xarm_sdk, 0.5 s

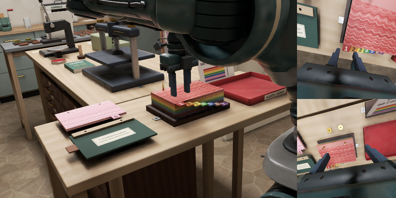R 504 -186 207, 1 -1 -100, -15 -99 0, 110. L 376 -3 117, 0 0 -100, -16 -99 0, 40. Base. Camera -252 615 423, 74 -58 -35, -64 -77 -8
right.set_servo_cartesian([504.4, -186.2, 207.2, 179.8, -0.8, -8.5])
right.set_gripper_position(848)
left.set_servo_cartesian([375.7, -3.5, 117.2, 179.9, -0.2, -9.4])
left.set_gripper_position(311)
base.move(0.0, 0.0, 0.0)

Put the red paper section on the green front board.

left.set_servo_cartesian([375.7, -2.5, 96.2, 179.9, -0.2, -9.3])
base.move(-0.1, 0.2, 0.0)
